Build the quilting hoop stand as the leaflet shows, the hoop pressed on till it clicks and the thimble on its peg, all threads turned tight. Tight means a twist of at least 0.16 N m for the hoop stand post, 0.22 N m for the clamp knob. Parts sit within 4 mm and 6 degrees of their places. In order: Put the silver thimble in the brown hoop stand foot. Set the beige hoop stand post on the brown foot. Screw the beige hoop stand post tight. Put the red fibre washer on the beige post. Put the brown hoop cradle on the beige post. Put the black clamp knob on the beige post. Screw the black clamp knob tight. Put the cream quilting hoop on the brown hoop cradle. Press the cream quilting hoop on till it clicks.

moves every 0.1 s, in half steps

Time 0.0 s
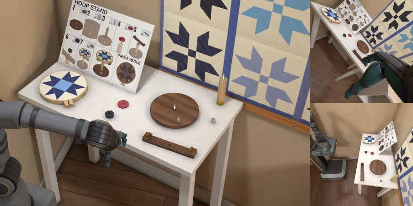C542 R475790517500600500537500593081t513490603i518589604m503590605e391741506

R502500502
R502494502
R502482502e500482500
R500464500e500464500
R500446500e500448500
R500430500e500440500
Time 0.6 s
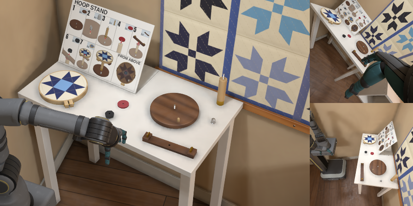C542 R475786517500600500537500593081t513490603i518589604m503590605e391738506

R502428502e500438500
R502430502e500438500
R502438502e500438500
R500440502e500438500
R500442502e500438500
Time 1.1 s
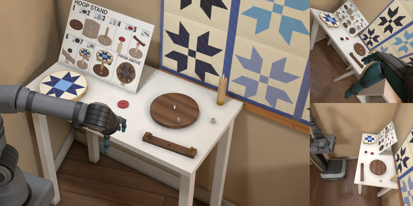C542 R475774517500600500537500593081t513490603i518589604m503590605e391726506

R500452502e500440500
Re500456500
R502484500
hold
hold
